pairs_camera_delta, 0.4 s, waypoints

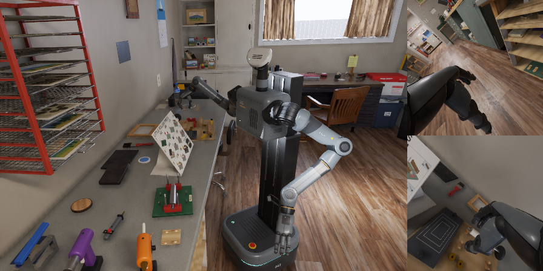R -140 -221 1970, 5 92 39, -100 6 -2, 44, tips 17 17 124, 26 77 125, 6 77 125, -15 78 121. L 351 488 1168, 4 91 41, 33 -40 85, 96, tips 17 13 122, 29 -106 123, 6 -107 125, -18 -107 121. Base. Camera 1568, -4 -91 -41

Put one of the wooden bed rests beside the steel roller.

R: position x=+64 y=+24 z=+129 rotation rx=+1.0 ry=+1.1 rz=+2.1 grip=-1 thumb thumb_x=+0 thumb_y=+0 thumb_z=+0 index index_x=+0 index_y=+0 index_z=+0 middle middle_x=+0 middle_y=+0 middle_z=+0 ring ring_x=+0 ring_y=+0 ring_z=+0 | base forward=+0 left=+0 turn_left=+0.0
